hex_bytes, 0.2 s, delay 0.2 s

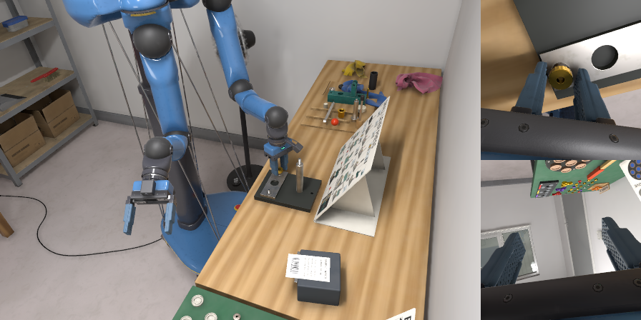R -297 679 620, -6 42 -90, 100 0 -7, 94. L 59 886 1064, 1 100 -1, -80 0 -60, 35. Base. Camera 1717, -6 61 79, 100 10 0

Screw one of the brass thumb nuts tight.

8008008008008008000008067F58078348052C2A12800800800
